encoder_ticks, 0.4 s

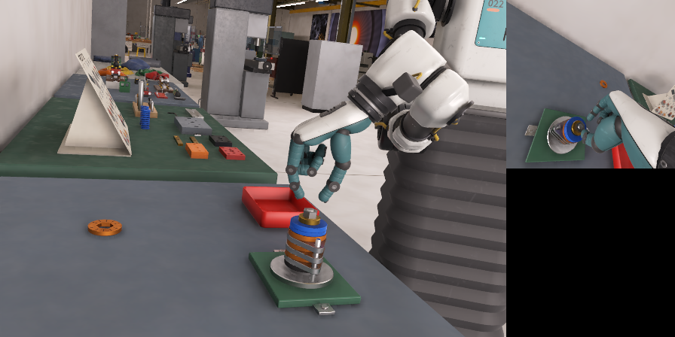R joints 30 -2 83 -41 -104 71, 505 -319 139, 0 -1 -100, 12 -99 1, 10, tips 15 29 123, 16 63 125, 6 43 74, -10 40 66, -21 39 59. Torso joints 414. Base. Camera 1173 -292 333, -95 -17 -25, -20 97 11
2385,2020,2991,1583,867,2856,10,15,29,123,16,63,125,6,43,74,-10,40,66,-21,39,59,414,0,0,2048

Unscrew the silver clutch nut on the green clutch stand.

2378,2019,2978,1585,882,2870,14,15,27,124,16,67,125,6,43,75,-10,40,67,-21,39,60,414,0,0,2048
